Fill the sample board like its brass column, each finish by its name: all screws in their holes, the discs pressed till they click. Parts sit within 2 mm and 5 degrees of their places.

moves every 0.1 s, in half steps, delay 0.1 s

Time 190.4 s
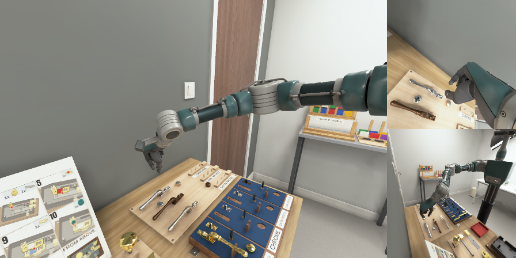C518 R464590398511599513423500564006t515532624i515562625m506543574r490540566l479539560e558521392

R502574499
R502572499500502500500t500497500i500502500
R502560496t500495500i500504500
R502546496e489520483
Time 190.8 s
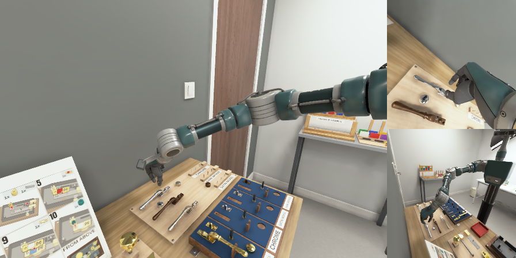C518 R464605399511599513424500565009t515529625i515564625m506543574r490540566l479539560e556529388

R502524496
R500506497
hold
hold
R500510497
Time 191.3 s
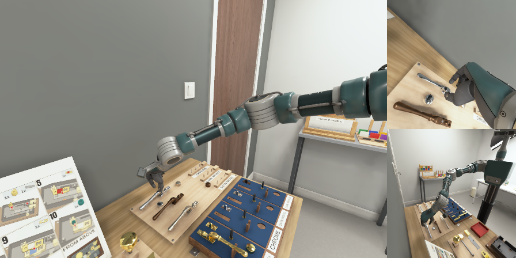C518 R464608398511599513424500565013t515527624i515566625m506543574r490540566l479539560e555530387

R499524498501502502500
R500528497
R502524496
hold
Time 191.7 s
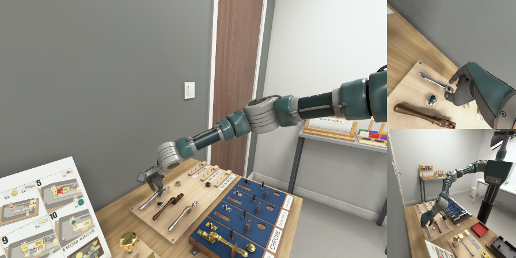C518 R464614399511599513424499566013t515527624i515566625m506543574r490540566l479539560e554533385

hold
R502498499
Rt500506500i500495500
hold
Rt500506500i500495500
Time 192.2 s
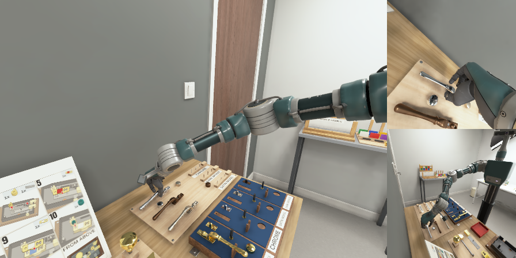C518 R464614399511599513424499566009t515530625i515564626m506543574r490540566l479539560e554533385

Rt500505500i500494500
Rt501500500i500494500
Rt500499500i501494500
Rt501505499i501496499
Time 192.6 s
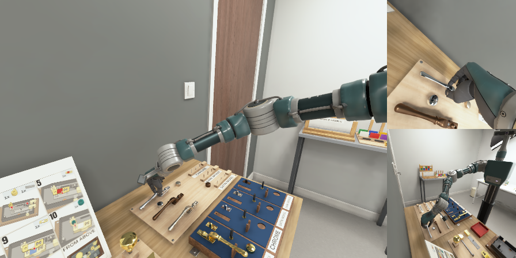C518 R464614399511599513424499566003t515532625i516558626m506543574r490540566l479539560e554533385

Rt501512497i501493497m500500498r500500498l500501498
Ri501495498m500500497r500500497l501500497
Ri501493498m500500497l501500497
Ri501491497m500500497r500500497l501501497
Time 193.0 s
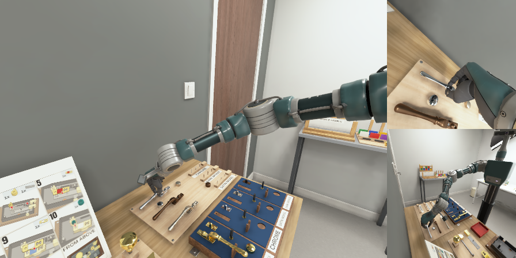C518 R464614399511599513424499566001t515535624i516558626m507544572r490540564l479539557e554533385

Rm500500497r500500497l501500498
Rm500500497l500500498
Rt501510497m500500497r500500497l500500498
Ri502490497m500500497l500500498
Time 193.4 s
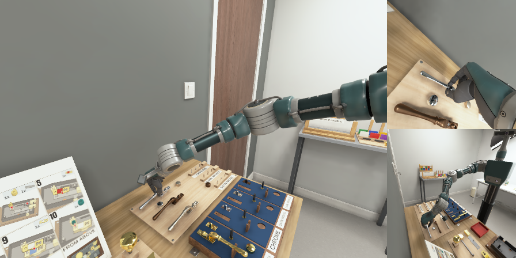C518 R464614399511599513424499566001t515535624i516557626m507544568r490540560l479539554e554533385

R500490497t501511497m500500497r500501497l500501498
R500476497m500500497l500501498
R505456496500498500500
R512440493498494501500t501511497i501488496m500501498r500501499l500501499
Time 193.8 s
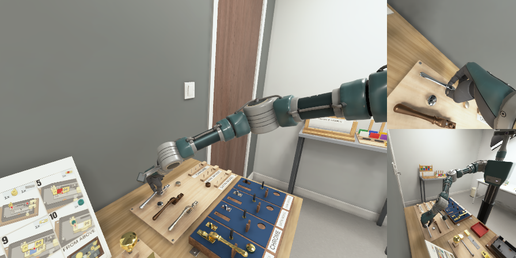C518 R464610399511599513424499565001t515535625i516558626m507544564r490541557l478541552e555531387

R523432487496486501500t501512496i501487495
R539436478494476499500t501514495i502486494l500501499e548460549
R552452473492468499500t502516495i503485494r499501499e560464552
R557472469489464499500t502517494i503484494e562476545
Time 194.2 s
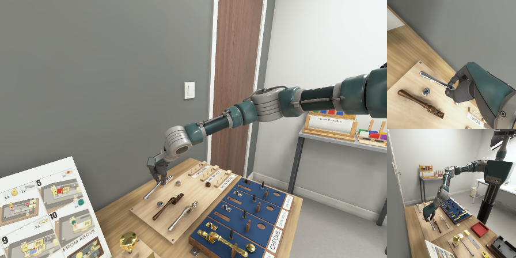C518 R471598395508599511415501552001t515535624i516557625m507545563r490542557l478542551e566523397

R559488468489462499500r500501499e562486537
R557494469489462499500e559488532
R558498470490462498500
R556498470489464496500
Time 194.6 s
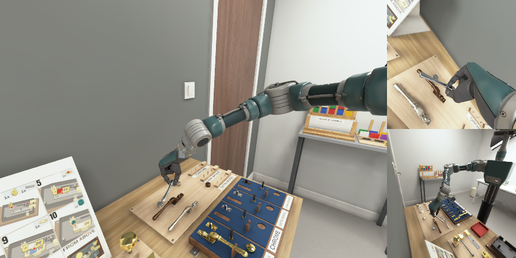C518 R483596389507600506404505527000t515536624i517557626m507545563r490543556l478542551e579520404

R557500469489464496500
R557500469489462496500
R557498469491462495500
R556498470491464495500
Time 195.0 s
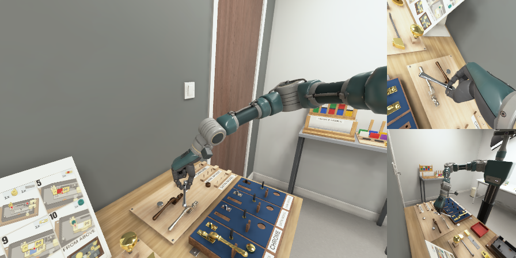C518 R495596383509600501400509499000t515536624i517557626m507545563r490543556l478542551e589518408

R556498470492464494500e530486509
R556498470492464494500e526488507
R554498468492462494500e522490505
R556500467492462491500
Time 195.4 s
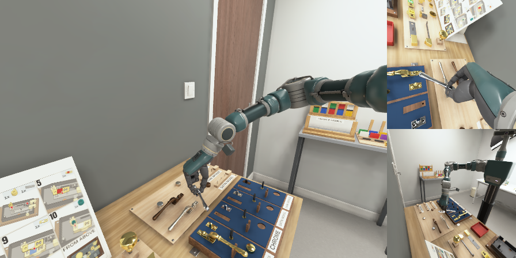C518 R507596376513599498405512473000t515536624i517557626m507545563r490543556l478542551e596516410

R556498470492464491500
R556498467494464492500
R556498467495462491500
R556500467497462490500
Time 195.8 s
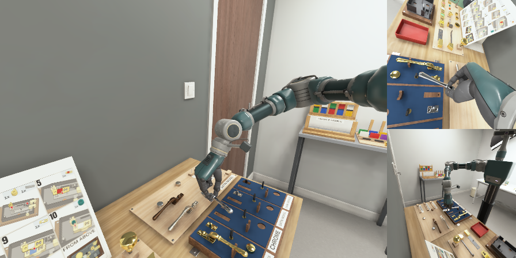C518 R519596370520598498416516448000t515536624i517557626m507545563r490543556l478542551e600516410

R554504468497464490500
R553510470497464490500
R542522476496472493500
R523534484499484496500
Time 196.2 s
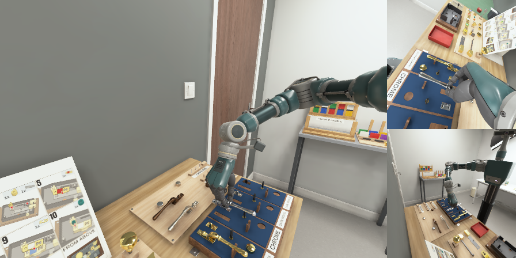C518 R529599365526597502433519428000t515536624i517557626m507545563r490543556l478542551e601517410

R509532492
hold
hold
R500498497500500500500
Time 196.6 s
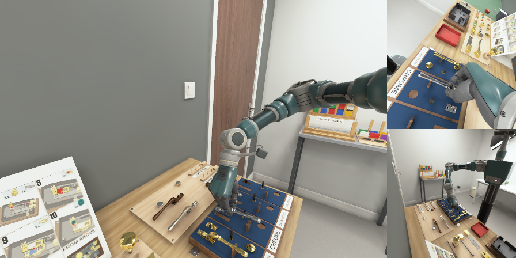C518 R530603364527596502435520427000t515536624i517557626m507545563r490543556l478542551e600519410

Rt503516494
hold
R500502497497504497500
R500510500492510494500e494502499
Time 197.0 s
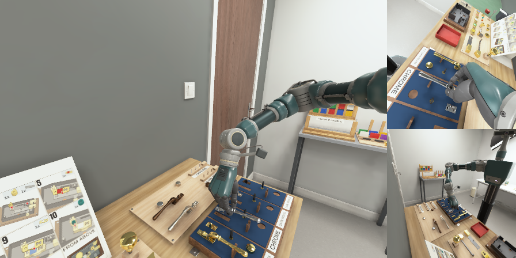C518 R530604364528596501434520427000t515536624i517557626m507545563r490543556l478542551e600520410

R500514503491510492500
R500512503491508489500
R502508499492500491500
R499502496496490495500
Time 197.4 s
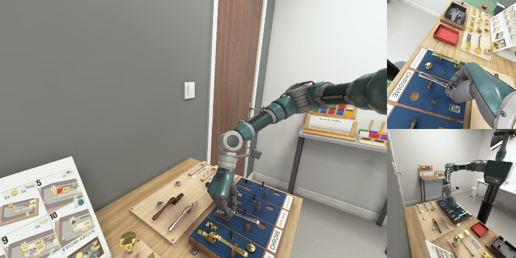C518 R531606365534594493432519429000t515536624i517557626m507545563r490543556l478542551e598521409

R499498496496486501500
R500498500492488506500
R505500506485492510500
R508500509477500516500
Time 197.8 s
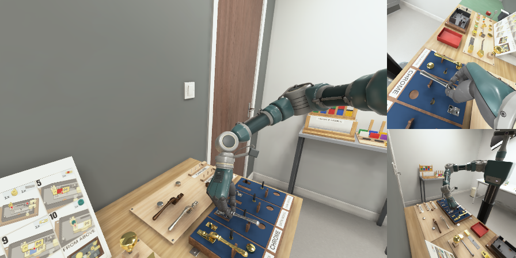C518 R530606365531595490438512422000t516536624i517558626m507545563r490543556l478542551e599523409

R506502511479508515500
R502502509489510512500
R497502503499508508500
R497502497507506505500
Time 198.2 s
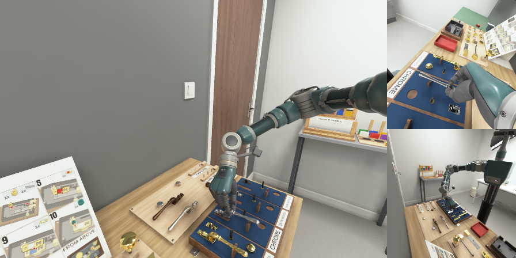C518 R531607367522596480434499425000t516536624i517558626m507545563r490543556l478542551e605525409

R499504496509504505500
R502506496509502508500
R505506496508502509500
R505506496506500508500t501515495i502483493
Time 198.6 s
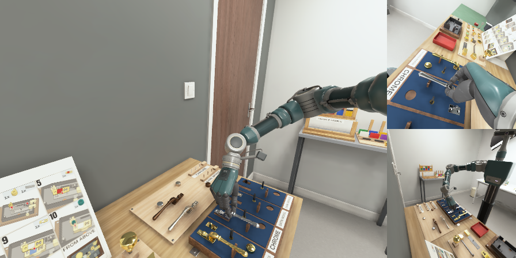C518 R531608366516597485432500427000t517536624i517558626m507545563r490543556l478542551e607525409

R503504497505500506500
R502502496
hold
R499500498
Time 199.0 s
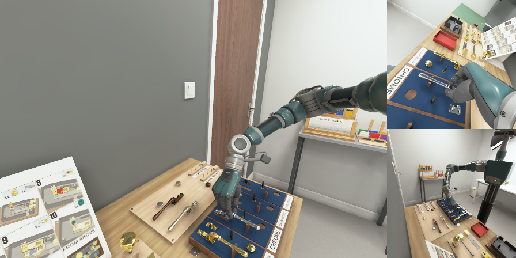C518 R531609366514598487432500426000t516535624i516557626m507545563r490543556l478542551e609524409

hold
Rt501508498i502491497
Rt500501500i500499500
Rt500499500i500501500
Rt500499500i499502500
Rt500498499i500502499
